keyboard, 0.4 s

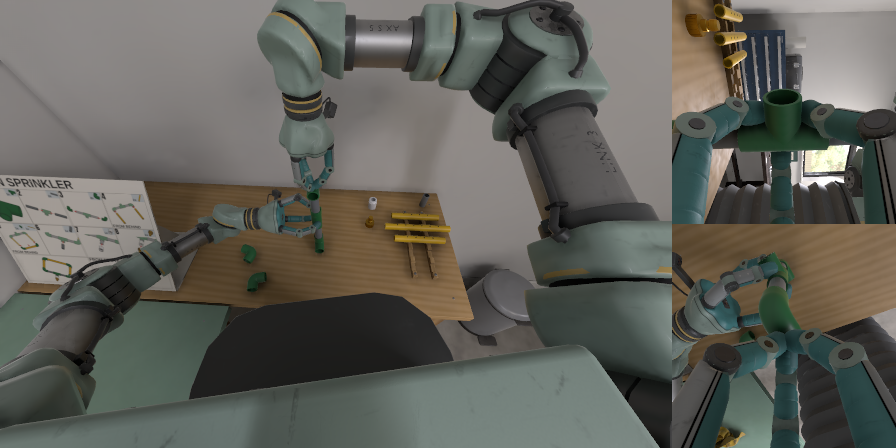R -51 325 355, -1 100 0, 55 1 -84, 0, tips 0 -5 147, 7 4 147, -4 5 147. L -54 470 384, 100 -2 5, -5 -87 48, 30, tips 0 20 145, 17 -12 145, -22 -16 145. Base. Head -7 53. Camera 600, 0 80 60, 100 0 0

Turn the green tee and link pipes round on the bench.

R> d6 r12 z33 thumb 0 -43 10 index 41 23 15 middle -43 25 16 L> x15
